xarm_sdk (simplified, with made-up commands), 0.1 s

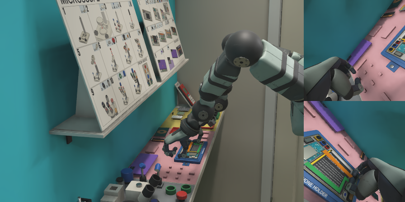R 490 -38 15, 4 -2 -100, 99 -10 4, 0, tips 15 30 90, 15 48 92, 5 37 54, -8 35 48. L 496 201 60, 0 0 -100, -100 -1 0, 6, tips 14 -26 91, 15 -53 92, 5 -37 62, -8 -34 55. Base. Camera 210 1266 591, 31 -91 -28, -95 -31 -5
right.set_servo_cartesian([489.8, -37.7, 15.4, 177.9, 0.7, 84.5])
right.set_gripper_position(4)
right.move_thumb(14.5, 29.7, 90.0)
right.move_index(15.4, 47.9, 91.5)
right.move_middle(5.4, 37.5, 54.1)
right.move_ring(-8.1, 35.1, 48.5)
left.set_servo_cartesian([495.6, 201.3, 60.5, 179.9, 0.1, -89.5])
left.set_gripper_position(65)
left.move_thumb(14.2, -26.1, 90.9)
left.move_index(15.1, -52.8, 92.0)
left.move_middle(5.0, -36.8, 62.3)
left.move_ring(-8.0, -33.7, 55.3)
base.move(0.0, 0.0, 0.0)

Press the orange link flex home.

right.set_servo_cartesian([489.8, -37.6, 15.4, 177.9, 0.7, 84.5])
right.set_gripper_position(36)
right.move_thumb(14.5, 27.2, 90.0)
right.move_index(15.4, 50.4, 91.6)
right.move_middle(5.5, 37.5, 54.1)
right.move_ring(-8.1, 35.1, 48.4)
left.move_thumb(14.3, -26.8, 90.4)
left.move_index(15.0, -52.8, 92.0)
left.move_middle(4.7, -36.8, 62.0)
left.move_ring(-8.1, -34.0, 54.8)
base.move(0.0, -0.2, 0.0)
